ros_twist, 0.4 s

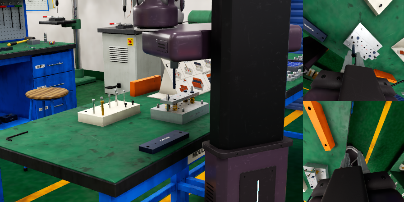R 329 -453 179, 1 0 -100, -63 -78 -1, 26. L 327 -5 216, 0 1 -100, 87 -49 -1, 14. Base. Camera -1123 713 487, 89 -38 -25, -40 -92 -2

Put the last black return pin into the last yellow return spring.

right_twist: {linear: {x: 0.000, y: 0.000, z: 0.000}, angular: {x: 0.00, y: 0.00, z: 0.00}}
right_gripper: {position: 0.026}
left_twist: {linear: {x: 0.000, y: -0.001, z: -0.014}, angular: {x: 0.00, y: 0.00, z: 0.00}}
left_gripper: {position: 0.000}
cmd_vel: {linear: {x: 0.000, y: 0.000}, angular: {z: 0.000}}
